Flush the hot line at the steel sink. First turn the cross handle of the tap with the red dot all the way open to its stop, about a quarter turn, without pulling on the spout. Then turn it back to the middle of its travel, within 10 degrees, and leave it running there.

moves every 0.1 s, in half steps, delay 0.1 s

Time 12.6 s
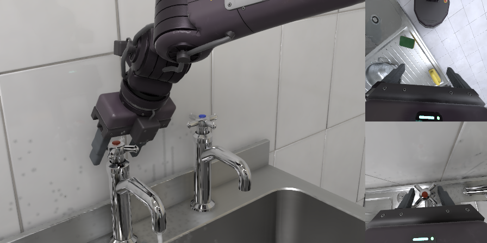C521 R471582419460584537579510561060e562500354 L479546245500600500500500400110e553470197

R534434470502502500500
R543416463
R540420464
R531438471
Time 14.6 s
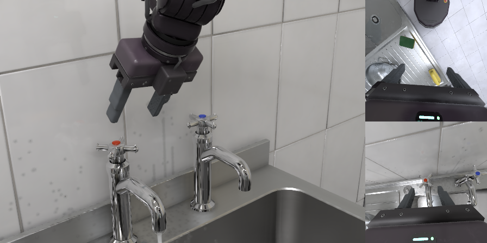C521 R480561410461584538579510560060e576488351 L479546245500600500500500400110e553471197

hold
hold
hold
hold
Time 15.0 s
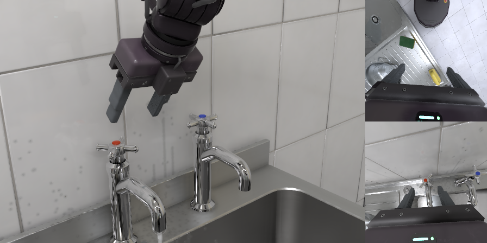C521 R480561410461584538579510560060e576488351 L479546245500600500500500400110e552471197

hold
hold
hold
hold
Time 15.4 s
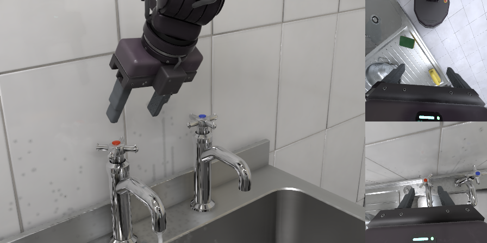C521 R480561410461584538579510560060e576488351 L479546245500600500500500400110e552471197

hold
hold
hold
hold
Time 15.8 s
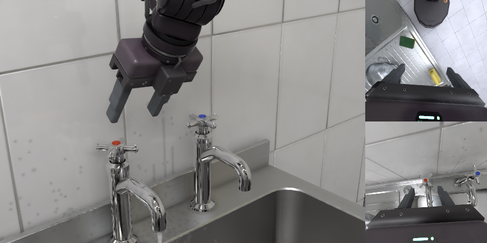C521 R480561410461584538579510560060e576488351 L479546245500600500500500400110e552471197

hold
hold
hold
hold
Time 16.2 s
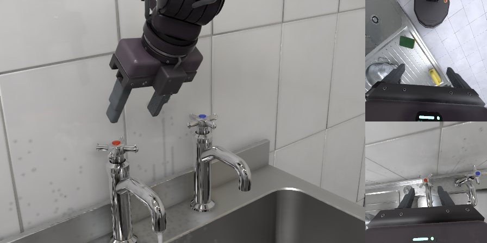C521 R480561410461584538579510560060e576488351 L479546245500600500500500400110e552471197

done
